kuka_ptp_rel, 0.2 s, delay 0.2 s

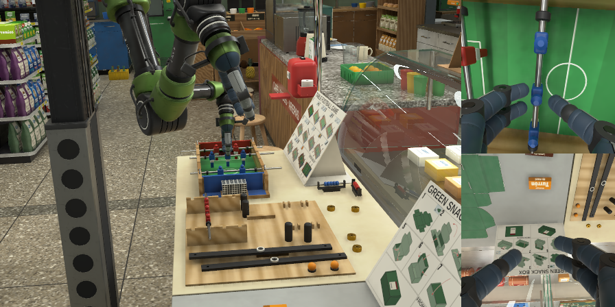R joints 64 27 121 0 -104 -150, 345 -664 1306, 35 2 -94, -6 100 0, 36, tips 0 -27 145, 12 26 147, -12 26 147. L joints 37 0 85 28 -107 55, 377 392 892, 0 8 -100, -2 -100 -8, 22, tips 0 20 146, 12 -19 146, -12 -19 147. Torso joints 823. Base. Camera 234 -1723 1559, 7 95 -31, 100 -8 -4

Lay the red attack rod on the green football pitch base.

R: GRIP(35.4)
L: PTP_REL {A1 -2.49, A2 -2.22, A3 3.60, A4 0.84, A5 -0.37, A6 1.86}
L: GRIP(26.7)
